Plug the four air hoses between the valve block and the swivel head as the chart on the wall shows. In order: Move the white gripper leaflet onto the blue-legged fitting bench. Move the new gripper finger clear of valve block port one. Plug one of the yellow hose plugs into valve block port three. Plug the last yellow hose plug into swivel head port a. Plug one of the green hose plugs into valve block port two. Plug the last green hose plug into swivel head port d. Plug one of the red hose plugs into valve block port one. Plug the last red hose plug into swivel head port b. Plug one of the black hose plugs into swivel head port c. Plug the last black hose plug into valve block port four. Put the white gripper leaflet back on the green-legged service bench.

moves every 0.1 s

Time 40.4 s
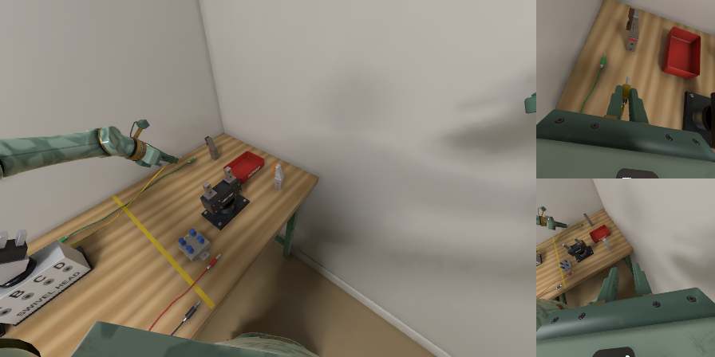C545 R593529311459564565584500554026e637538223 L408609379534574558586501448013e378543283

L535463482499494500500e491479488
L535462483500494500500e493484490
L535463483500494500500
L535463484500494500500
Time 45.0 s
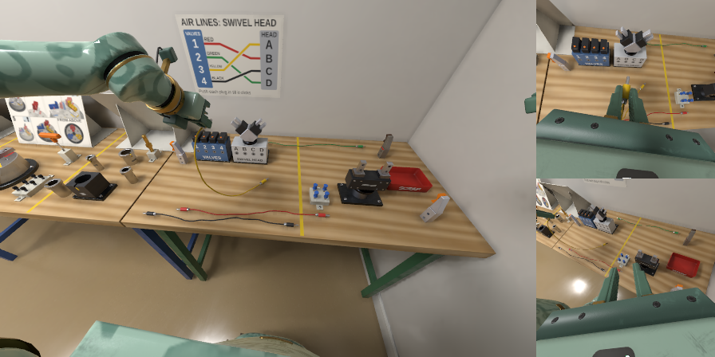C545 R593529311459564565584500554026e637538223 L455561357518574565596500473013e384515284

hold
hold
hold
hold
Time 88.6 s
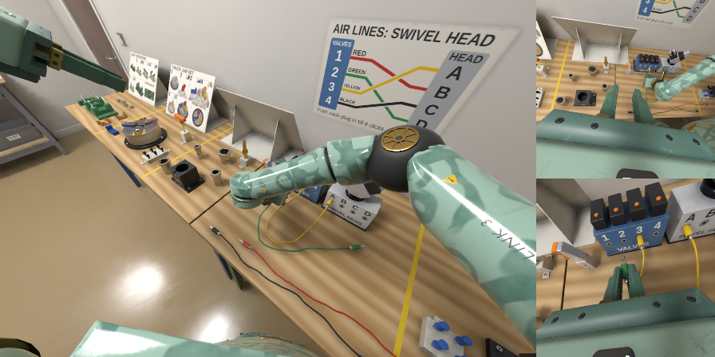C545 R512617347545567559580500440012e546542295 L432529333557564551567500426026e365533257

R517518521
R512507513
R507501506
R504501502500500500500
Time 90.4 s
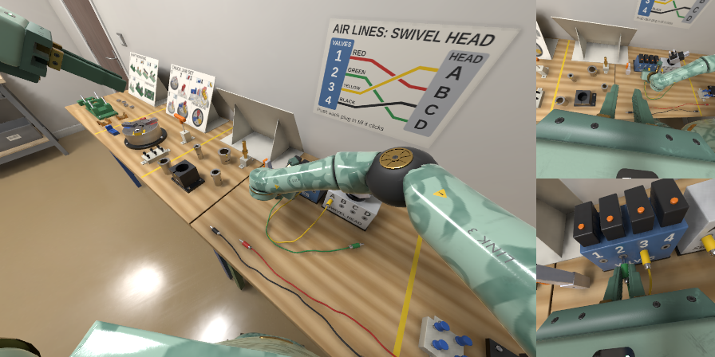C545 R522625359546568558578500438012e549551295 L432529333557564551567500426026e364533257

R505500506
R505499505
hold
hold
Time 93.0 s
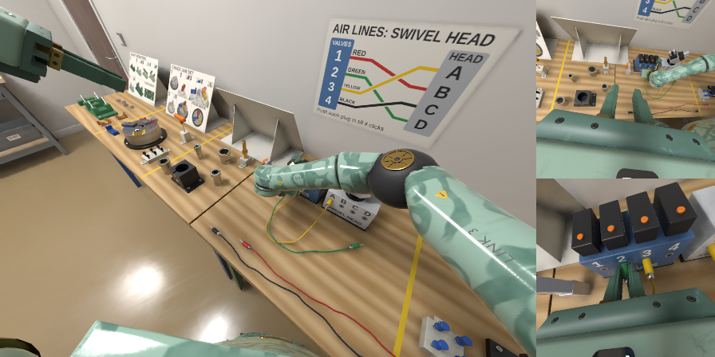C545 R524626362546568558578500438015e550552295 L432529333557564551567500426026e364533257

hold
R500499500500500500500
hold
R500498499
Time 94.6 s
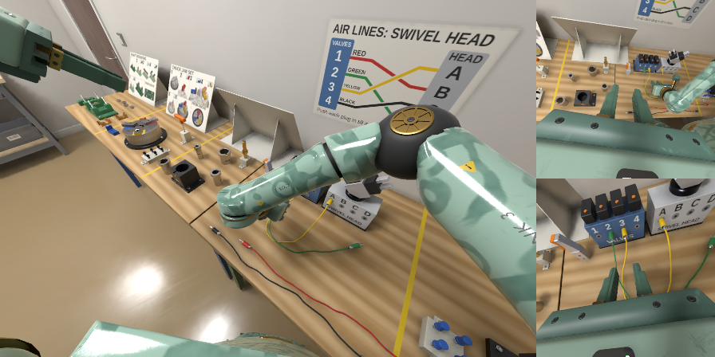C545 R510612331546567558578500438026e544535294 L432529333557564551567500426026e365533257

hold
hold
hold
B500500497
B499501487
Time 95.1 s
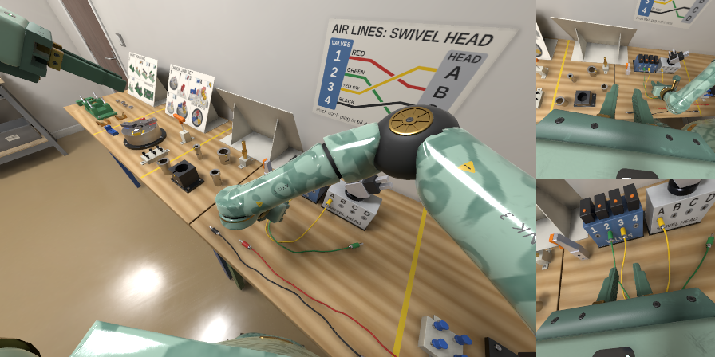C545 R509612331546567558578500437026e544535295 L432529333557564551567500426026e364533256

B497503473
B496505459
B495506447
B494507437
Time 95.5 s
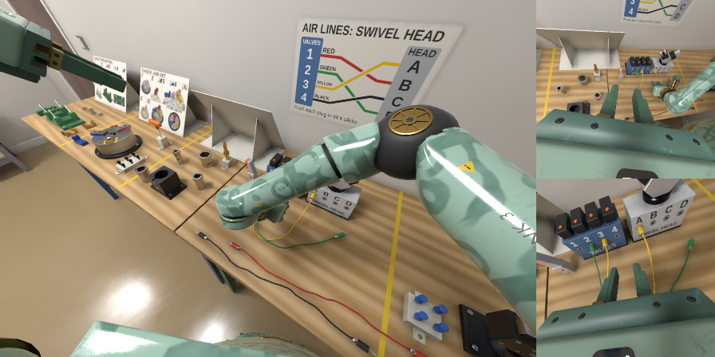C545 R509612331546567558578500437026e542535296 L432529333557564551567500426026e364533254

B493508430
B493508426
B493508426
B493508429
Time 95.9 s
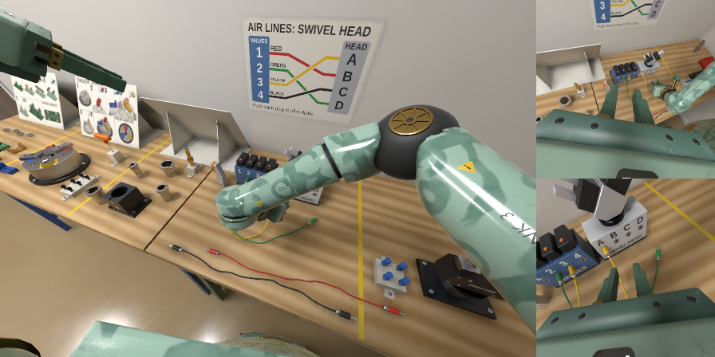C545 R509612331546567558578500437026e542535296 L432529333557564551567500426026e364533254

B494508434
B495507443
B495505455
B496503468
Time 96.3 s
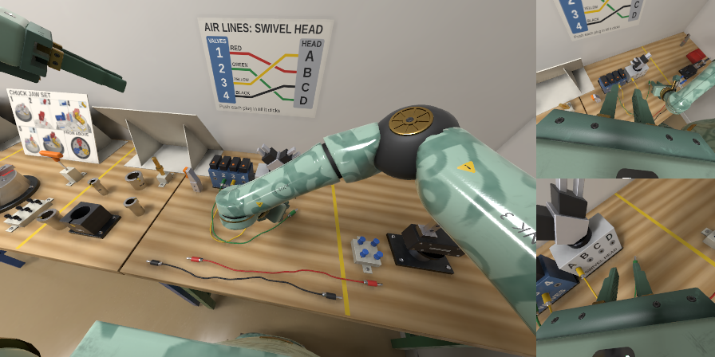C545 R509612331546567558578500437026e543535295 L432529333557564551567500426026e364533255

B498502482
hold
hold
hold
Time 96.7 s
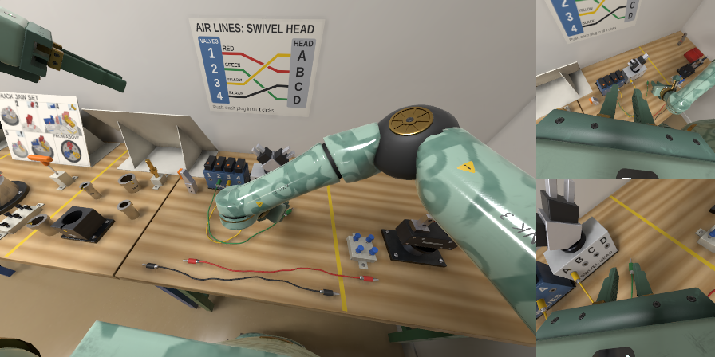C545 R509612331546567558578500437026e544535294 L432529333557564551567500426026e365533257

hold
hold
hold
hold
R496512502
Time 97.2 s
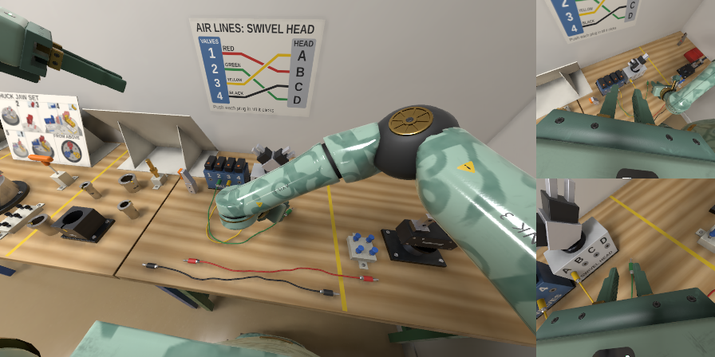C545 R509612331546567558578500437026e544535294 L432529333557564551567500426026e365533257

R492524504500499500500
R493531503
R495530501501498500500
R498519500
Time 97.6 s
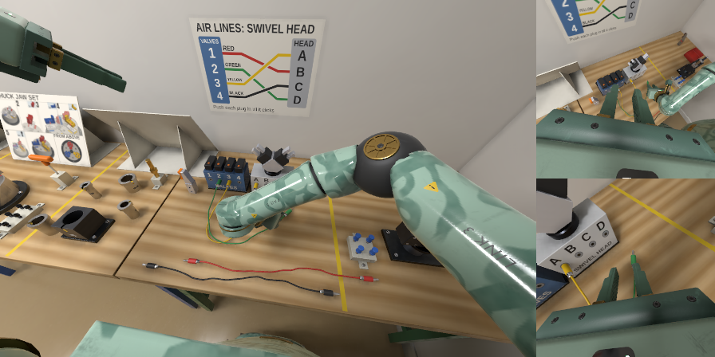C545 R507624332546567558579500438026e540545293 L432529333557564551567500426026e365533257

hold
hold
hold
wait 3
R502499500
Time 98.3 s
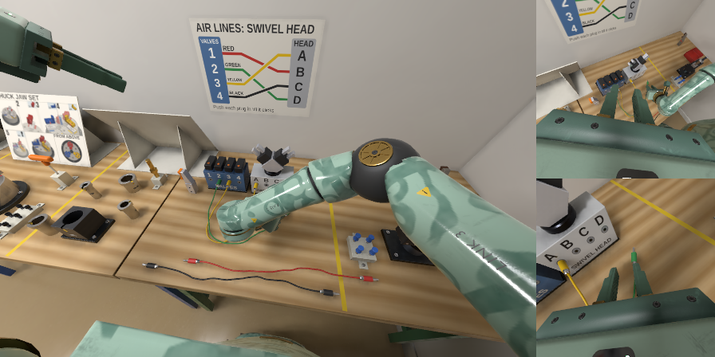C545 R506625332545567559579500439026e539546293 L432529333557564551567500426026e365533257

hold
hold
R500500499
hold
R501501500500501500500
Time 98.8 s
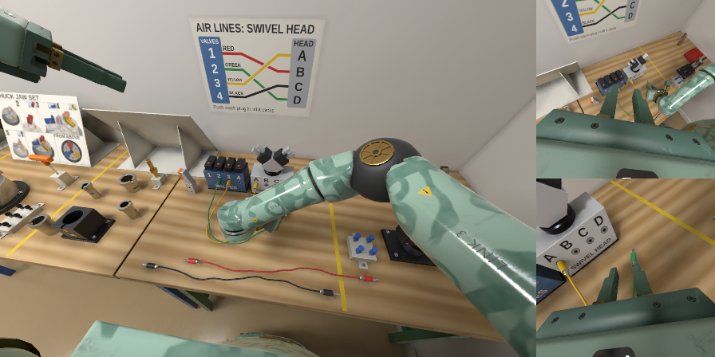C545 R507625332546567559579500439026e540546294 L432529333557564551567500426026e365533257

R507505504500503500500
R514509508500505500500
R518512510500507500500
R518513510500507500500
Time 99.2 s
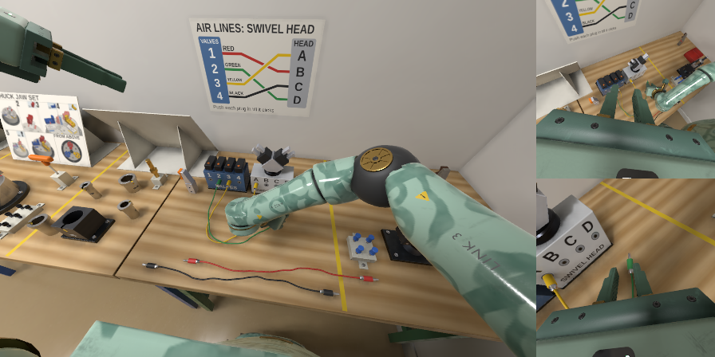C545 R513630336550567555574500432026e541549294 L432529333557564551567500426026e364533257

R516513510500506500500
R514513508500506500500
R509514505
R504514503
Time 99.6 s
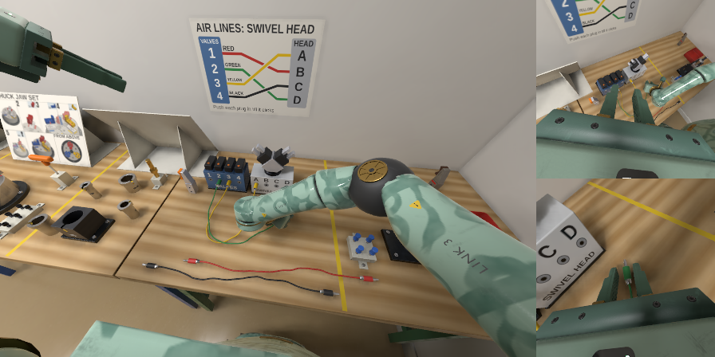C545 R517635339554567551569500428026e543555293 L432529333557564551567500426026e365533257

R501512501
R500509500500500500491
R500506499
R500504499
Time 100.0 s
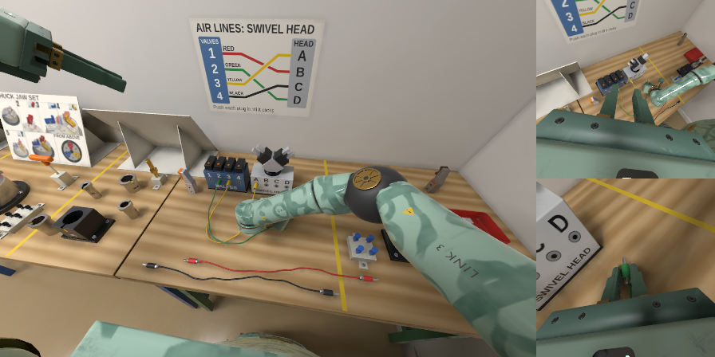C545 R518639339554566551569500428017e542558293 L432529333557564551567500426026e365534257

hold
R500503499500500501483
hold
hold
hold
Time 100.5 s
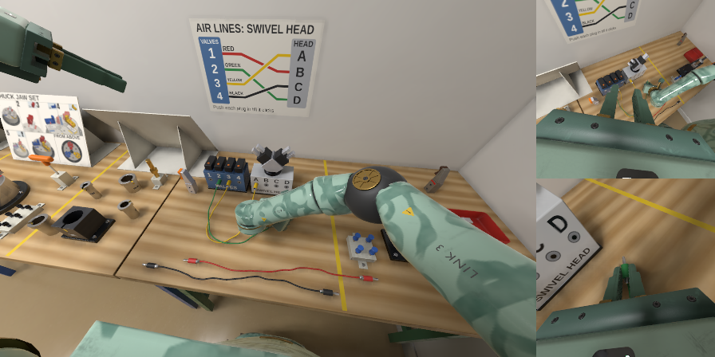C545 R518639339554566552569500427013e542558293 L432529333557564551567500426026e364534257

R500493500
R500481500
R501468501
R501462499499499500500
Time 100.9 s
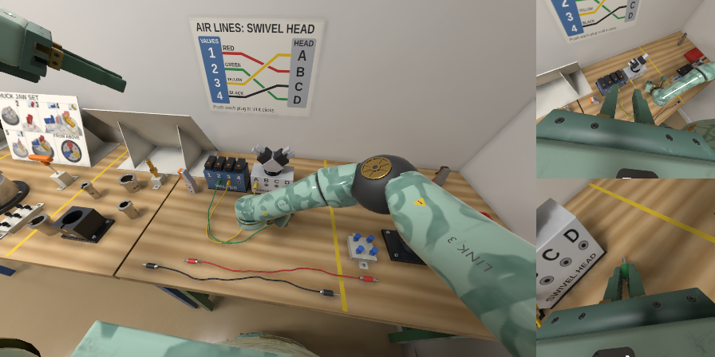C545 R518632339554567552569501428013e544552294 L432529333557564551567500426026e365533257

R499464500500495499500
R499471501500491499500
R498477502500487500500
R498481501500485500500
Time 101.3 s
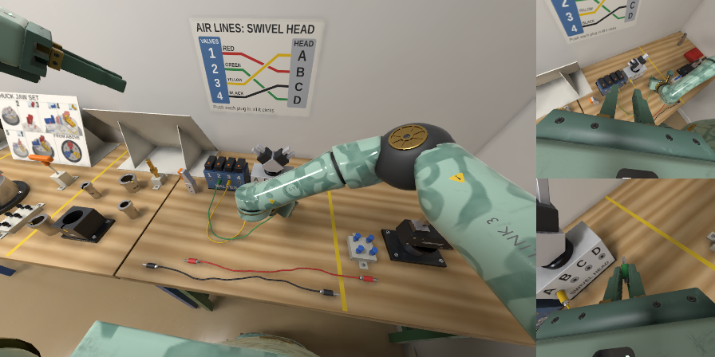C545 R517620339548567557576500435013e549540295 L432529333557564551567500426026e365533257

R495486498500483500500
R491491495500483500500
R489496492500483500500
R490499490500483500500
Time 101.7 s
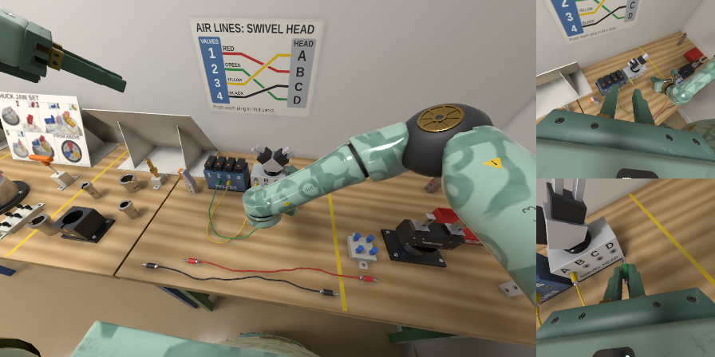C545 R514615338533567567590500456013e555535296 L432529333557564551567500426026e364533257

R493500488500483500500
R496500489500483500500
R498504495499485500500e510493499
R499509503499488500500e504494499
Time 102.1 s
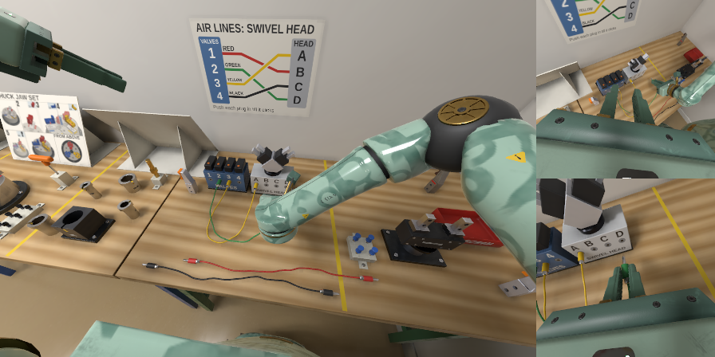C545 R512615334515567573598500480013e559532295 L432529333557564551567500426026e364533257

R501515516e503506501
R503518525500498501500e504517502
R503512523
R502503515
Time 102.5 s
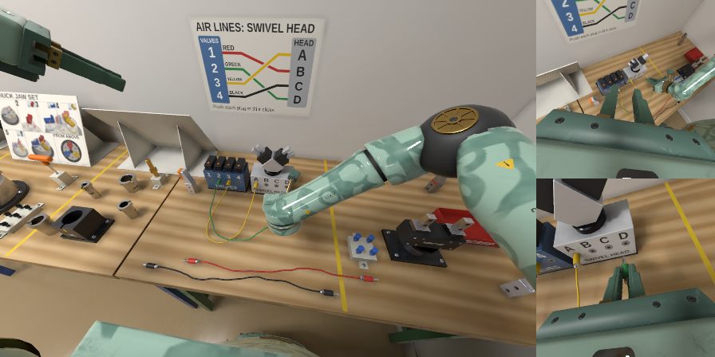C545 R512621342509567573599500488013e561536295 L432529333557564551567500426026e365533257

R501500506500500500500
R500498503
hold
hold
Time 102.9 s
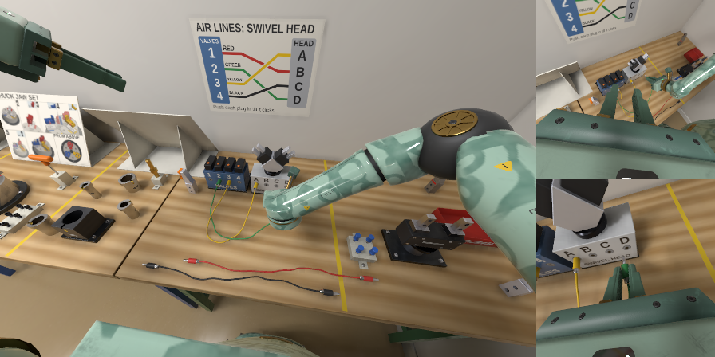C545 R512621344509568573599500488013e561537296 L432529333557564551567500426026e365533257

R501500500
hold
hold
hold
R504501501500501500500
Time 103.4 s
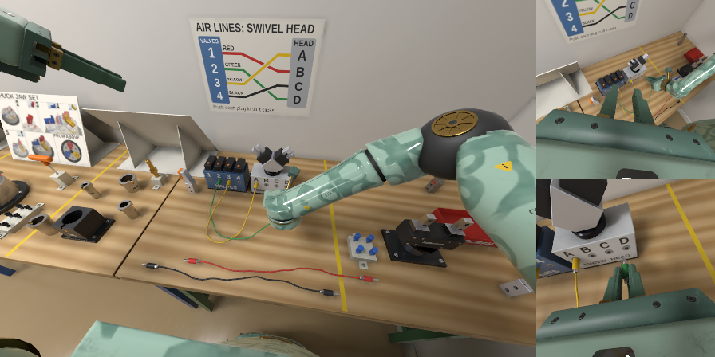C545 R513622345509567573599500488013e561537296 L432529333557564551567500426026e365533257

R508504503
R508507506500501500500
R504508508
R502506508
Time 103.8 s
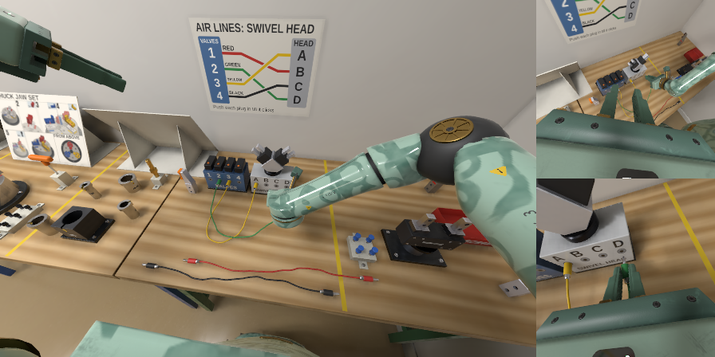C545 R515625348510568573599500486013e562539296 L432529333557564551567500426026e364533257

R501503507
R501501506
R501500505
R501499505
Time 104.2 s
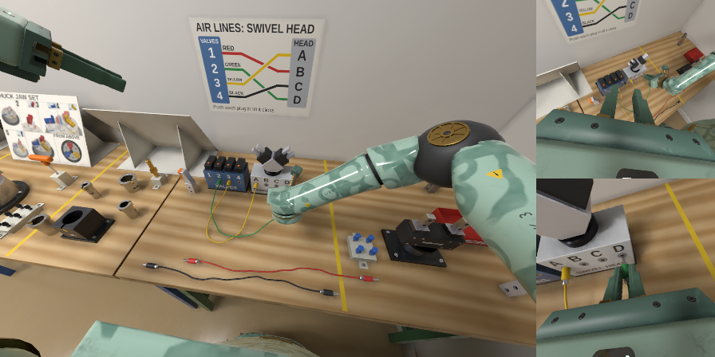C545 R516625350510568573599500486013e563541296 L432529333557564551567500426026e364533257

R501499506
R501499507
R502499507
R502499506
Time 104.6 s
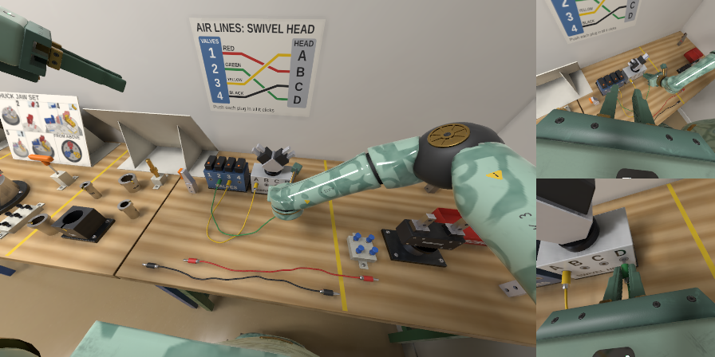C545 R516625352510568573599500487013e563541296 L432529333557564551567500426026e365533257

hold
hold
R503499507501501496500
R503500511500500492500
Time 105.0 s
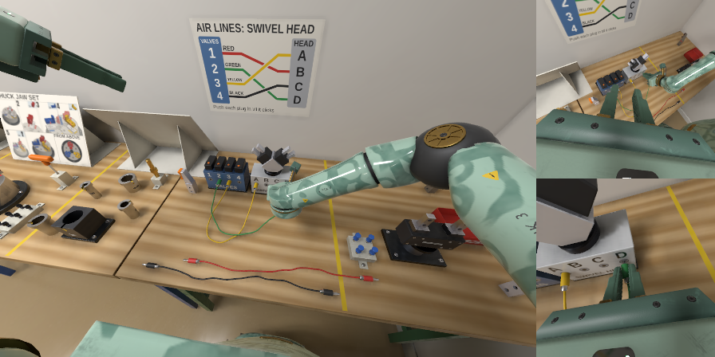C545 R516625354512568572599496487013e562542296 L432529333557564551567500426026e365533257

R503500512499500491500
R503500513500500494500
R503500513502501503500e501502500
R503500512504500510500
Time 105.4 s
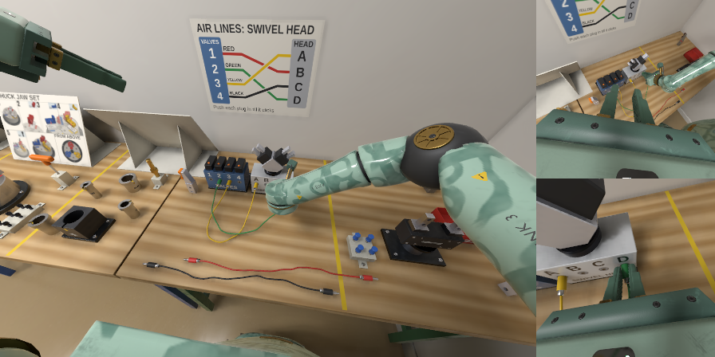C545 R516626356514568572599495486013e559542297 L432529333557564551567500426026e365534258

R503499508502500508500
hold
hold
hold
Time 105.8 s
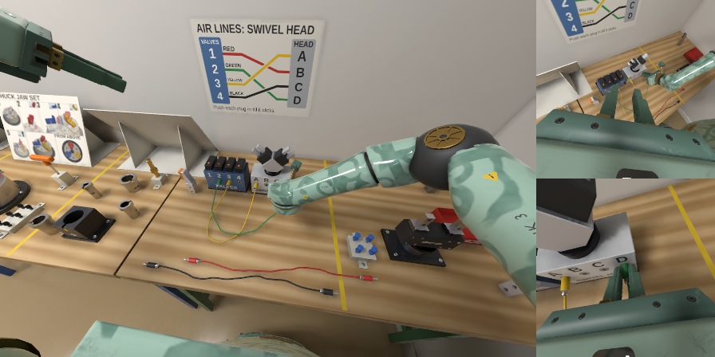C545 R516626356510569572599499487013e562542297 L432529333557564551567500426026e365534258

hold
R502499505
R502499502
R501499500
R501499498
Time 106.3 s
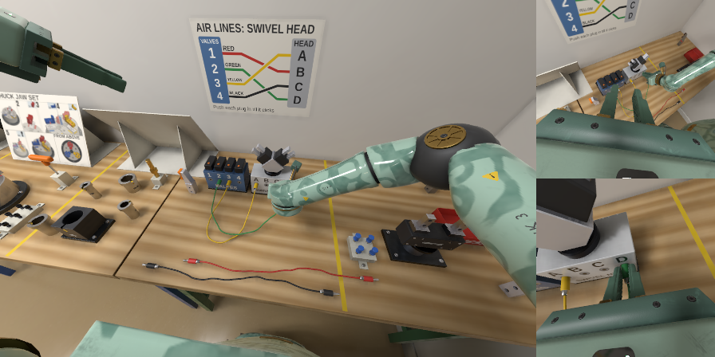C545 R516626355510568573599500487013e562542296 L432529333557564551567500426026e365533257

hold
hold
hold
R501498499
R501498500500501500513
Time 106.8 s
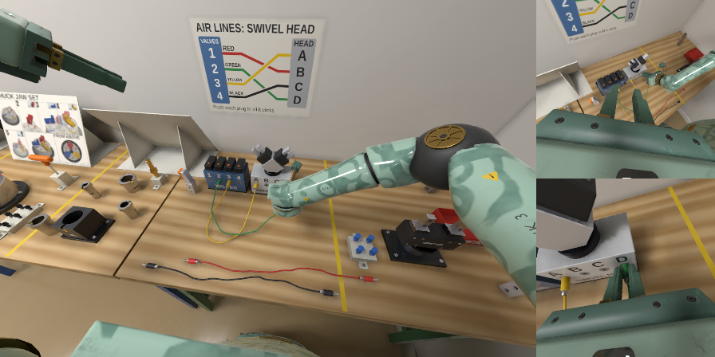C545 R516626355510568573599500487013e562542296 L432529333557564551567500426026e365533257

hold
R501499500
hold
R500498498
R499488491
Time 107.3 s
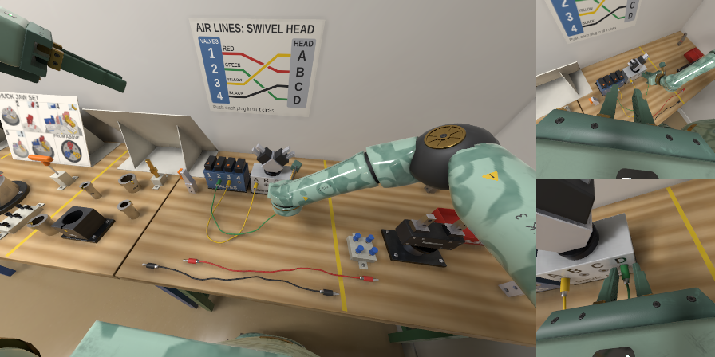C545 R516625355511568573599500486026e562542296 L432529333557564551567500426026e365533257

R498476484
R498464479500498500500
R499455478500495500500e512459494
R501448482500490500500e521454489
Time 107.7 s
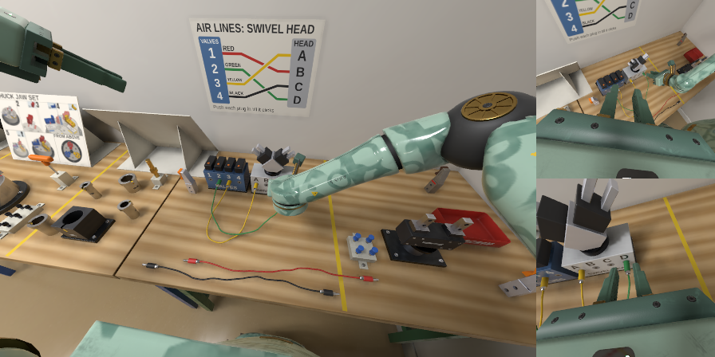C545 R515611347508567573599500489026e566529295 L432529333557564551567500426026e365533257

R504446488500485500500e532456484
R505445492500483500500
R505445493500482500500
R505444493500482500500
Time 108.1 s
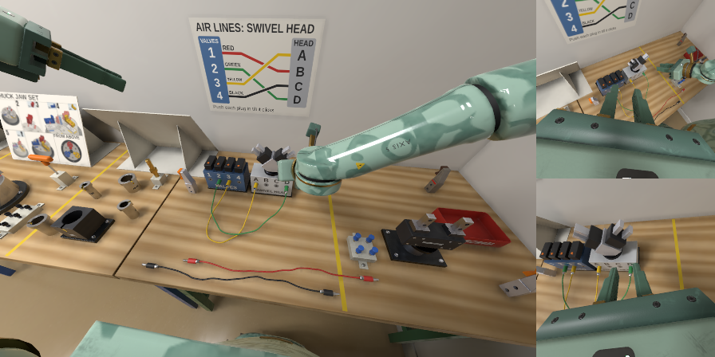C545 R517587343490567573599500513026e581512286 L432529333557564551567500426026e364533257

R506445492500481500500e537470469
R509450488500481500500e537474466
R514455484501481500500e539480463
R521465479500480500500e543488459
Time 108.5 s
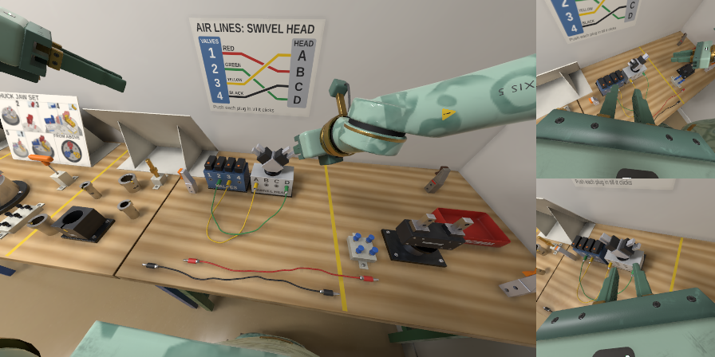C545 R520569339473567569593500536026e597501273 L432529333557564551567500426026e365533257

R528475474500480500500e545494455
R534485468500480501500e550510453
R538492464500481501500e553526452
R541498463500481500500e552540451
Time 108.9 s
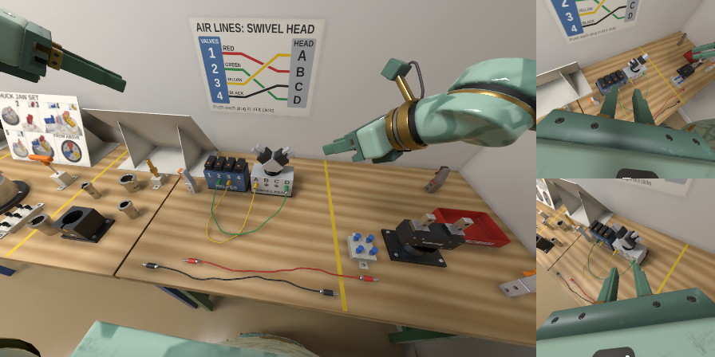C545 R533559327455566559579500561026e618505253 L432529333557564551567500425026e365533257

R541500463500481500500e544544449
R541500462500481500500e535546448
R539500462499482500500
R533500467499484500500
